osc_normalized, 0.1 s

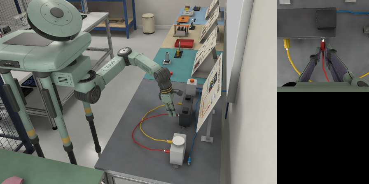R 681 107 65, 24 -1 -97, -3 -100 0, 13. Base. Camera 857 -944 918, -28 79 -55, 95 29 -7

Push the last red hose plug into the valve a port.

[0.021, -0.001, -0.003, 0.003, -0.011, 0.000, 1.00, 0.000, 0.000, 0.000]
